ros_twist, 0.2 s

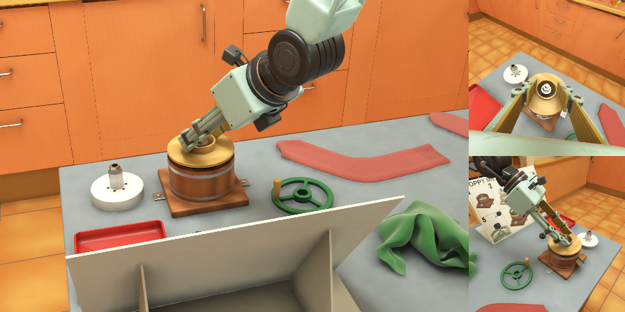R 845 416 137, 63 32 -71, 45 -89 0, 57. Camera -110 643 706, 81 -25 -53, -29 -96 1

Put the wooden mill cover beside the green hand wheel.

twist: {linear: {x: -0.004, y: 0.000, z: 0.163}, angular: {x: 0.01, y: 0.01, z: 0.02}}
gripper: {position: 0.045}
